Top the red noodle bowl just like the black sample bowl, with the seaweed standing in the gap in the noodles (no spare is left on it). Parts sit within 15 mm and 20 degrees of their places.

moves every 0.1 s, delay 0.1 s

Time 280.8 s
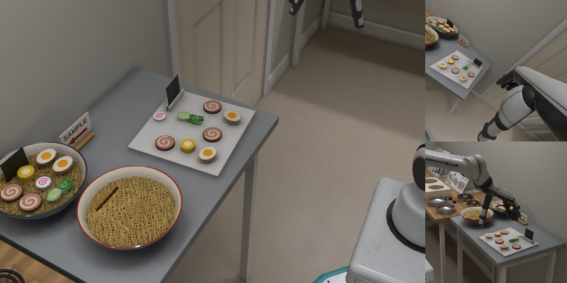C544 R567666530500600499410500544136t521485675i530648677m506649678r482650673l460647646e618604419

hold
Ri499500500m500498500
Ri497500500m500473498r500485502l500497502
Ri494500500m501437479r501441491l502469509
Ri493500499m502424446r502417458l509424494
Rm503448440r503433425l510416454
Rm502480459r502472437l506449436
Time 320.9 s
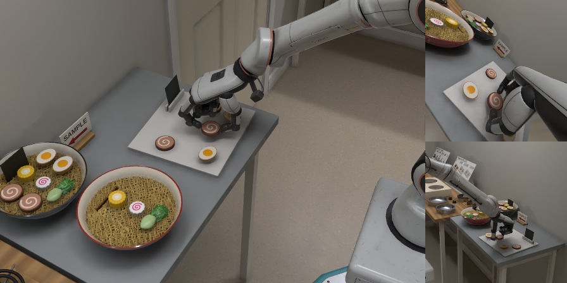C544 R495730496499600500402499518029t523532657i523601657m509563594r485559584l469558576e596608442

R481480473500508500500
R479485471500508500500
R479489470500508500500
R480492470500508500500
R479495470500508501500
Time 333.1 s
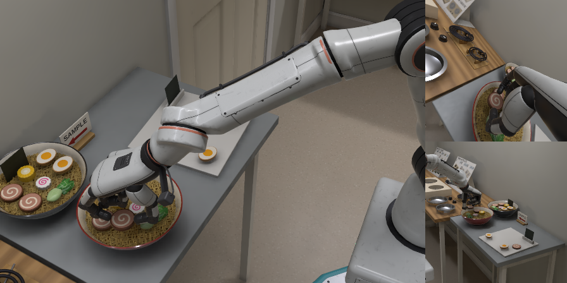C544 R451718411499600502400499509028t523532654i523600656m509562594r486559584l470558576e579612421

hold
hold
hold
hold
R501504500500499500500
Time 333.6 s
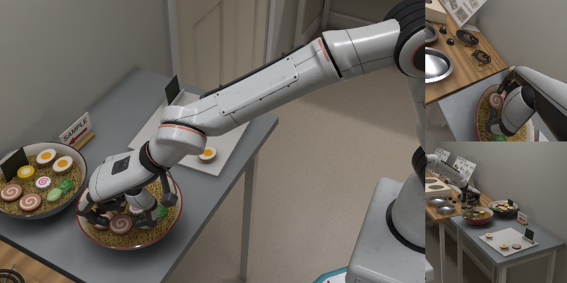C544 R450718409499600500400499505028t523532654i523600656m509562594r486559584l470558576e579612422

R501510501
R501514501
R502514501499499500500
R502512500
R501509500
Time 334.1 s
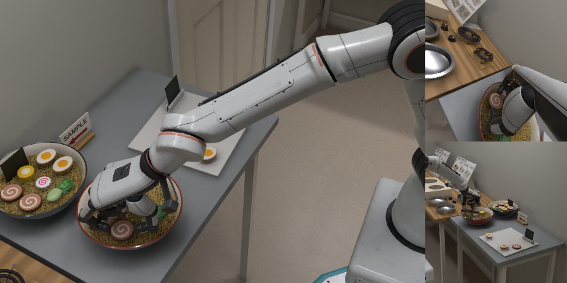C544 R450724409499600500400499503028t523532654i523600656m509562594r486559584l470558576e577613422

R501505500
R501502500
hold
hold
hold
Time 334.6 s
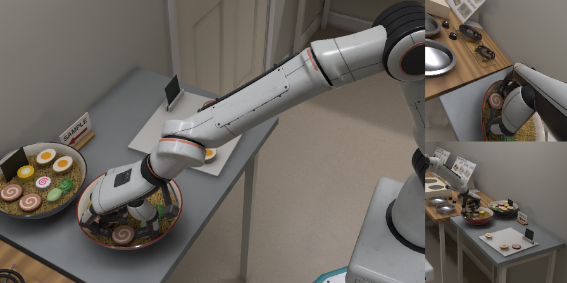C544 R450727409499600499400499503028t523532654i523600656m509562594r486559584l470558576e575614422

R501496501t500502500i500498500
R502494501t500499500i500499500l500500501
R502494501i500501500l500500501
Rt500498500i500502502l501500500
Rt499498501i499503503l501500499
Rt499498503i499502503m500500502r500499502l501499501
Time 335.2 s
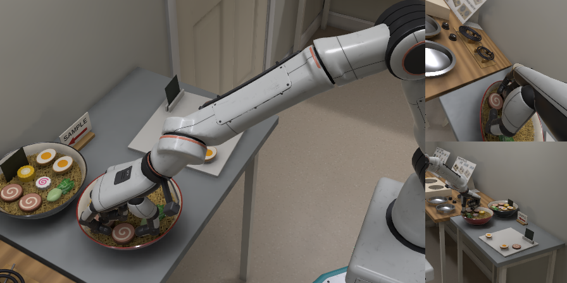C544 R450726409499600499400499503030t523531655i523602657m509562594r486559584l469558577e576613422

R501499500m500499506r500497504l501498504
R501496500t500500502m500500508r500497505l501499506
R501492500m500500507r500498504l500499505
R501486501m500500505r500500503
R501482501r500500503l500500502
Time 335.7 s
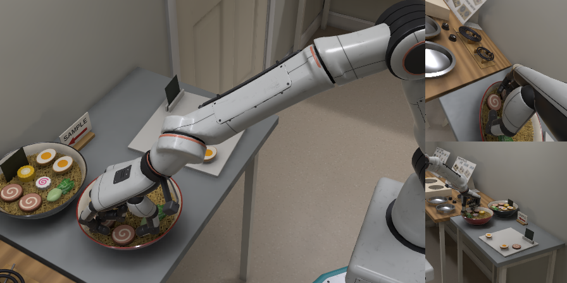C544 R450724409499600499400499503033t522529658i522604660m509562602r486556589l470556582e577613422

R502479501l501500502
R502479500m500500501r500501502
R501483500501500500500r500501502
R501489500
R501494501
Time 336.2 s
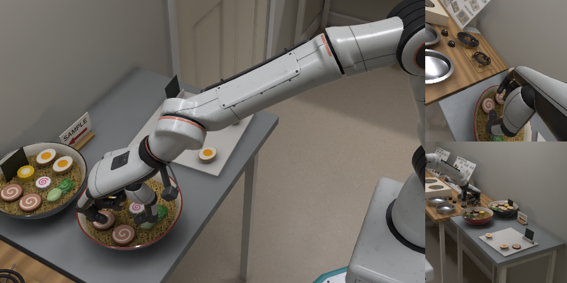C544 R450715409499600500400499503032t523529658i522604660m509562605r486557593l470555585e580611422

hold
hold
hold
R502499500t500500501i500501502
Rt501492510i499511511
Rt502477517i498527517
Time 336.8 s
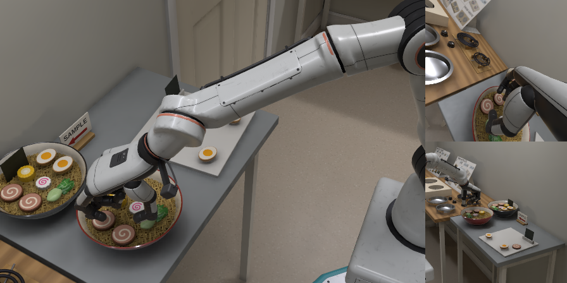C544 R450713410499600500400499503032t523529658i522604661m509562605r486557593l470555585e581611422

Rt500467516i499537512
Rt499467506i501529503
Rt499479500
Rt499491498i501504499
Rt499497499
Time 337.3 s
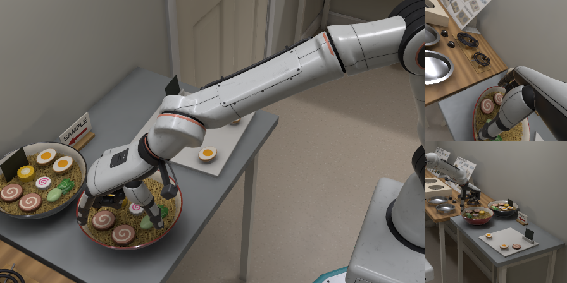C544 R450713409499600500400499503096t523487676i521647676m509562605r486557593l470555585e581611422

hold
R501499501t499505502i499491502
R505498507500499500500t499511502i499486502
R509498515500497500500t500514501i500484501
R516497526499494500500t500510500i500488500
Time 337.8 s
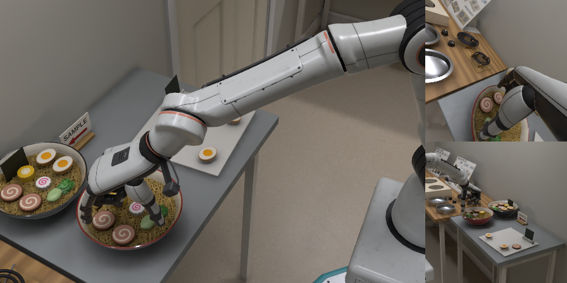C544 R451713411499600500400499502084t521494677i521636678m509562605r486557593l470555585e581611422

R521498537500492500500t500509499i500489500
R525498543500491500500t500510500i500488500
R527499545500490500500t500511500i500488500
R528499547500490499500t500511500i500488500
R528500547500490499500t500510500i500488500
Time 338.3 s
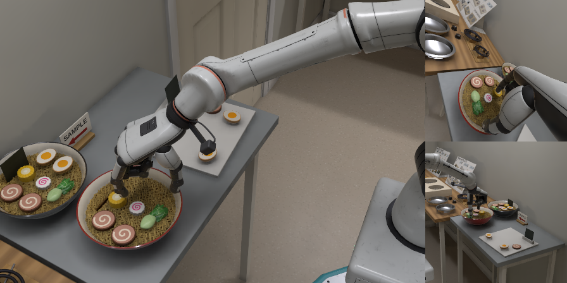C544 R464713432498600500401498485057t521511677i521616678m509562605r486557593l470555585e590608428

R528500548500490499500t500510500i500489500
R528500549500489499500t500510500i500495500
R529500549500489498500t500510500i500496500
R529500548500490498500t500500499i500497500
R528500548500490498500t500507499i501488498m500500497r500501498l500500498
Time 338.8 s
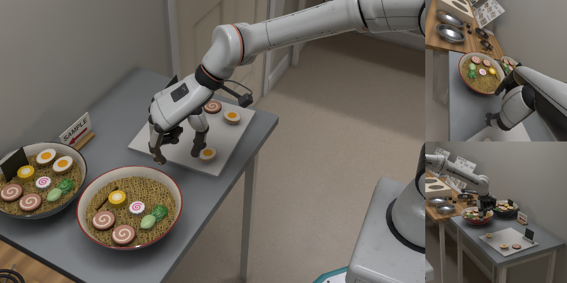C544 R479713458498600500406498466035t521526677i521604678m509562605r486557593l470555585e595607434

R528500548500489498500t500503500i500499500m500501500r500500501l501500500
R529500549500489498500t500506500i500497500m500501500r499500500
R528500548500490498500t500501501i499505501m500500502r500500501l500500501
R528501548501489498500
R528502548501489498500
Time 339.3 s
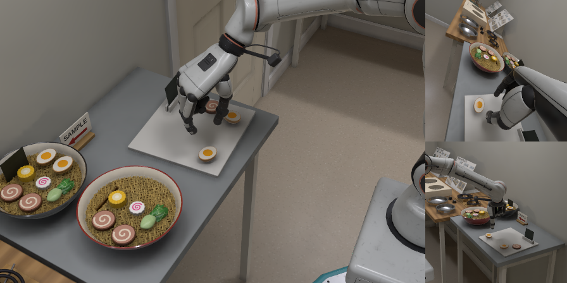C544 R494712484497600499415497448030t521531677i522601678m509562605r486557593l470555585e594609444

R528505547500490498500
R528509547500490497500
R525516541500490497500
R521522534500491498500
R513522520501493498500
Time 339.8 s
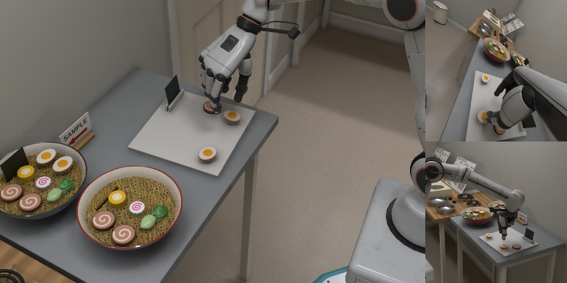C544 R508718509498600498427497432030t521530677i521602678m509562606r486557594l469555585e590615459

R506518509501495498500
R502511502
R501503500
hold
hold
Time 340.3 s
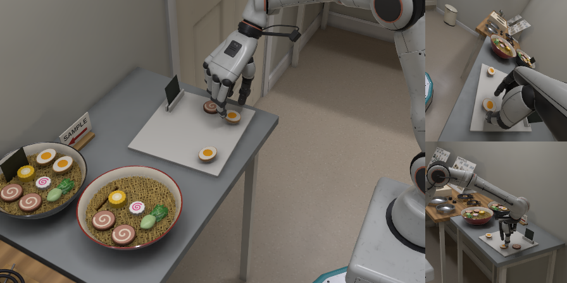C544 R510724513499600499431498428030t521530677i521602678m509562606r486557594l469555585e587619465

R501500499
hold
hold
R501500498
hold
hold
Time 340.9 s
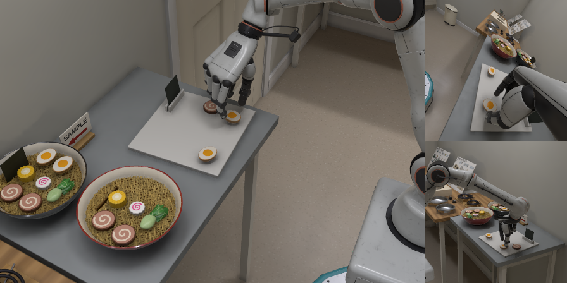C544 R510725512499600499431499428030t521530677i521602678m509562606r486557594l469555585e587619465

hold
R499502500500498500500
R498506500500496500500
R499510500500496500500
R500511500500497500500
R500511500
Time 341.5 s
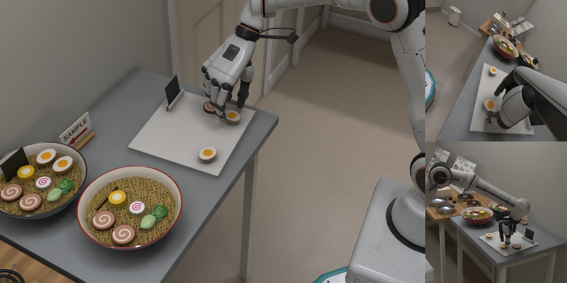C544 R509727512500600499434499425030t521530677i521602678m509562606r486557594l469555585e585621467

R500508500
R501505499
hold
hold
hold
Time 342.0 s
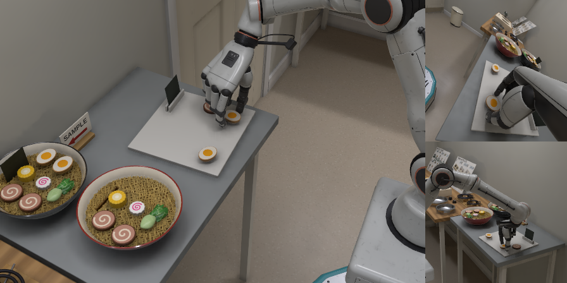C544 R509732512500600499435499424030t521530677i521602678m509562606r486557594l469555585e584622468

R501500500
Rt500505500i500496500
Rt500507500i500494500
Rt500507500i500494500
Rt500506500i500494500
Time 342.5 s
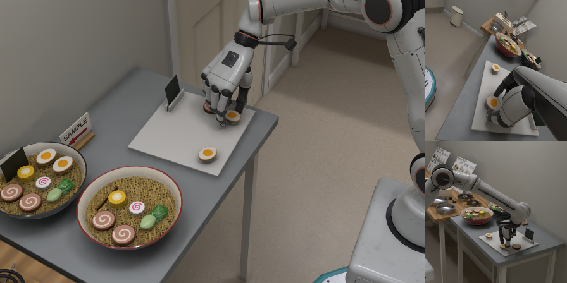C544 R509732512500600499435499424023t521536677i521598678m509562605r486557594l469555585e584622468

Rt500505500i500494500
Rt500503499i500497499
Rt500506498i500494498m500500498r500500498l501500498
Rt500510497i501491497m500499495r500500496l501501496
R501498499t501511497i502490497r500500496
R501495499i501490498m500500495r500500496l501501496
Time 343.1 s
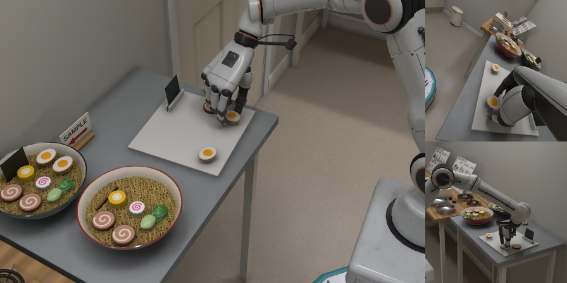C544 R509732513500600499435499424018t521539677i521595678m509562603r486557591l470556583e584622468

R501492499i501490498m500500495r500500496l501501497
R500487499500502500500m500500496r500501496l501501497
R499481498500504500500m500500496r500501496l500501497
R497474492500509500500m500500496r500501496l500501497
R494472485500513500500m500500496r499501496l500501497
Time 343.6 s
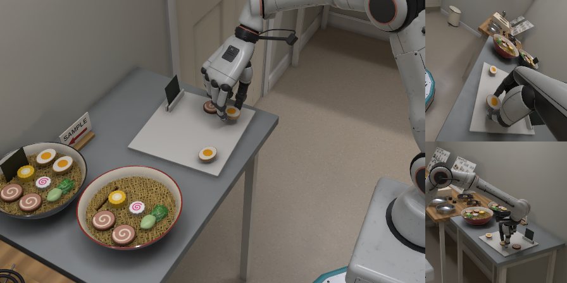C544 R509726512500600499433499426018t521539676i521595678m509561596r486558585l470558577e585620466

R488472477501516501500m500501496r499501497l500501497
R484477471501516501500
R482483466500517501500m500502498r500502498l500501498
R481488463500517501500
R480491462500517501500
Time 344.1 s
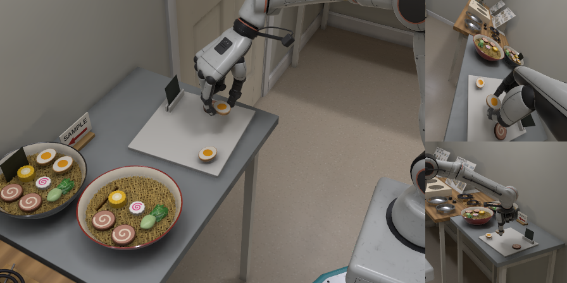C544 R502714499500600499414499449018t521539676i521595678m510563590r486559581l469559573e593611451

R480494462500517501500
R480496462500517501500
R480497462500518502500
R480498462501518502500
R480499464501517501500
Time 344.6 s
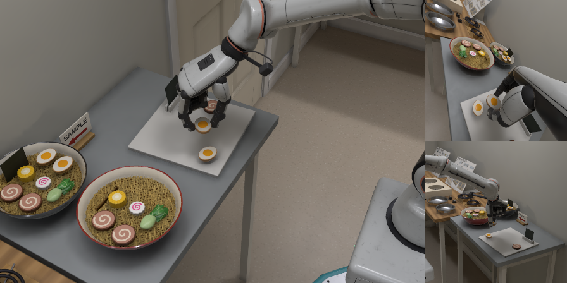C544 R490711479500600499402500481019t521539676i521595678m510563589r486560580l469560572e600606437

R482499467500515501500
R484499469500513502500
R485499472501512502500
R485499473500512501500
R486498475500511501500
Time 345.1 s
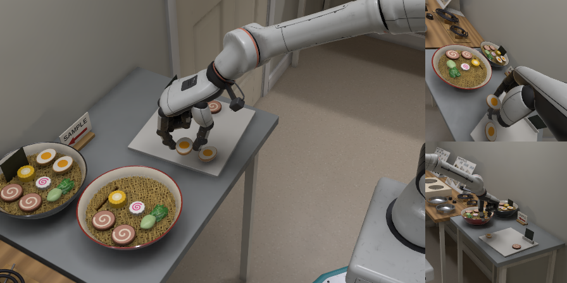C544 R480711462499600500400499509019t521539676i521595678m510563589r486560580l469560572e602605430

R487498476500511501500
R488499475500511501500
R488500476500511500500
R487499475500512500500
R485499473500513501500
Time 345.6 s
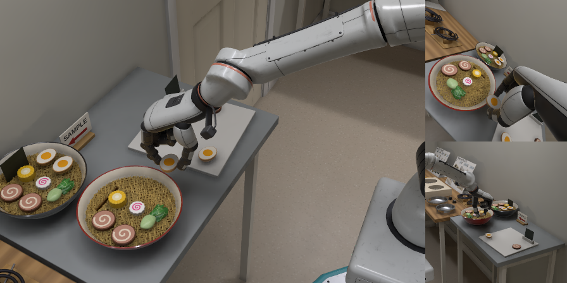C544 R472711448499600500405499530019t521539676i521595678m510563589r486560580l469560572e600605428

R485498474500512501500
R489498481500509501500
R494499488500506501500
hold
R500499500
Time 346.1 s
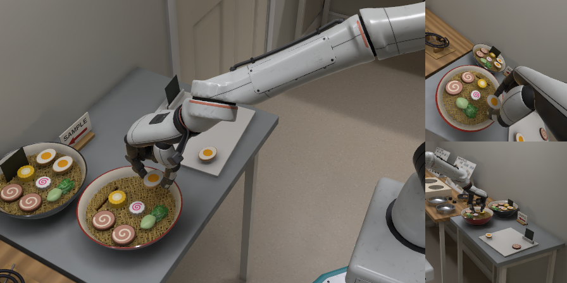C544 R465711437499600501413498548019t521539676i521595678m510563589r486560580l469560572e593607425

hold
hold
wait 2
R502498501
hold
hold
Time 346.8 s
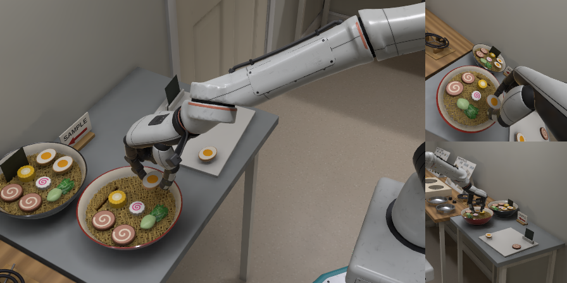C544 R465711436498600501413498549019t521539676i521595678m510563589r486560580l469560572e593607425

R501499501
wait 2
R502503501
R503509500
R504514500500501499500
R504517500
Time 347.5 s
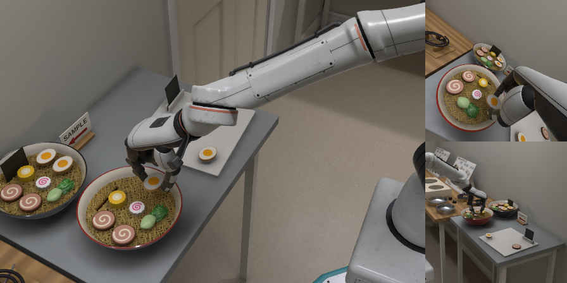C544 R466714437499600501413498549019t521539676i521595678m510563589r486560580l469560572e593607425

R503516501
R502512501
R501506501
R501503500
R501501500
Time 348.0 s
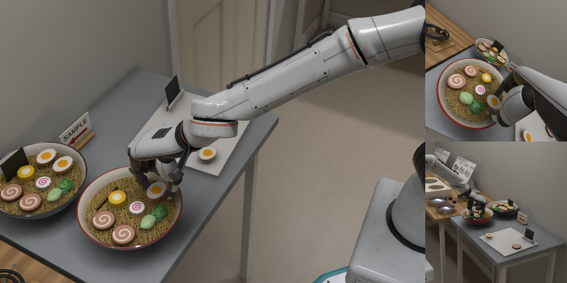C544 R466721437500600501413499549019t521539676i521595678m510563589r486560580l469560572e590608425

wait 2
Rt500506499i501493499
R501498500t500501500i500498500
Rt500499500i500501500
Rt500499500i500501500
R501499501t500498500i500502500
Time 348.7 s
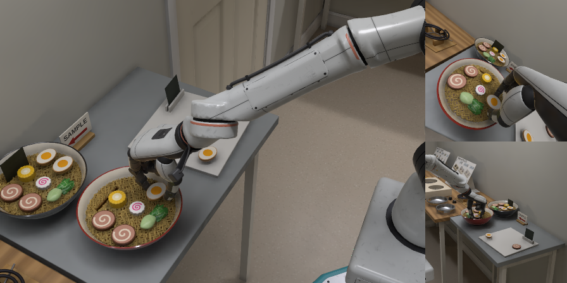C544 R466721437499600501413499549021t521538677i521597678m510563589r486560580l469560572e590608425

Rt500498500i500502500
hold
Rt500498500m500499502r500499502l500499502
R501497500t500495500i500504500m500499508r500496504l500500504
R501495500t500492500i500507500m500499508r500498508l500498504
R503490502m499500509r500499506l501497508
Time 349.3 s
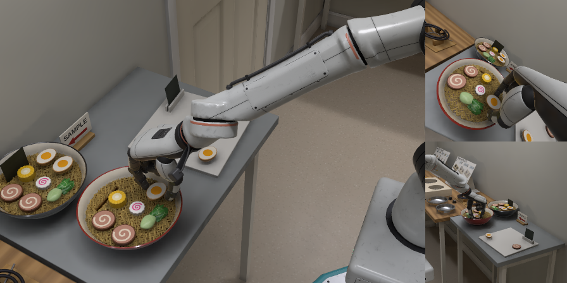C544 R466721437499600501413499549026t521534676i521600678m510562593r486558582l469559574e590608425

R504485505500498501500m499500508r500500504
R509484513500494501500r500500503l500500504
R517488524499490500500r500500503l501500503
R521492530499489500500m500500502r500500503
R520495529500489500500r500500503
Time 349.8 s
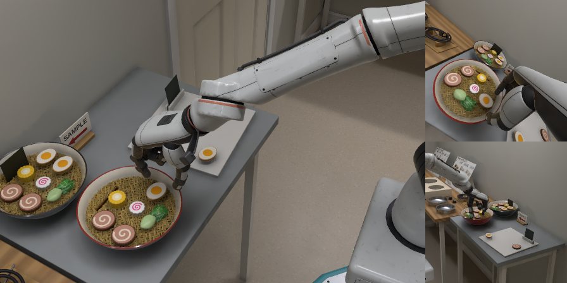C544 R470715442499600501409499541035t521528676i521606678m509562604r486557590l469557583e597606426

R518497526500490500500r500500503l500499501
R518498526500490499500
R518499526500490499500
R517500526500490500500
R518501526500490500500
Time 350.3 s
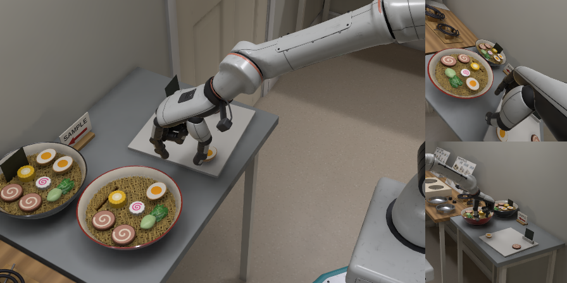C544 R480713457499600500403499522035t521528676i521606678m509562605r486557594l469555585e604604428

R519502526500490500500
R519505527500489500500
R518508527500489499500
R517516526501488499500
R515522522500488500500
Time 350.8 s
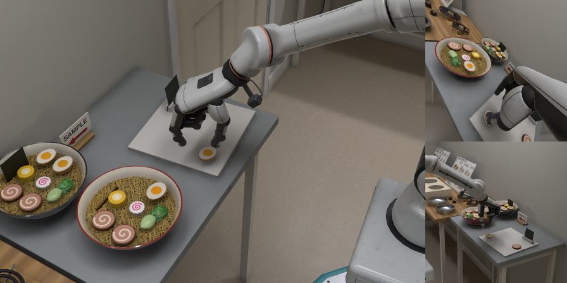C544 R490715471498600500400498502035t521528676i521606678m509562605r486557594l469555585e605605431

R509522513500491500500
R504515505500495499500
R502507501501498499500
R501501500501499500500
hold
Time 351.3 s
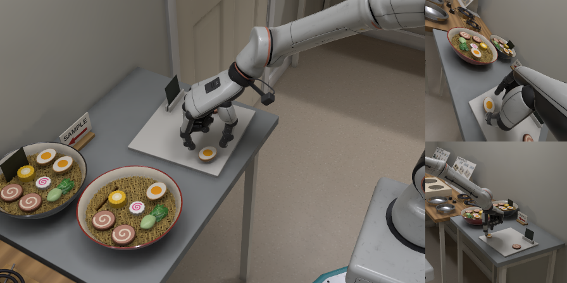C544 R494725477499600500401499488035t521528676i521606678m509562605r486557594l469555585e599606437

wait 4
R500499499
hold
hold
R501500500
R501503500500503500500
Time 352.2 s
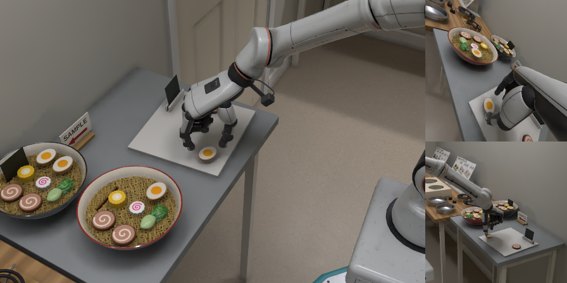C544 R494724477499600500401499488035t521528676i521606678m509562605r486557594l469555585e600606437

R500506500500505500500
R500509500500504500500
R501512500500503500500
R501512499
R501509499
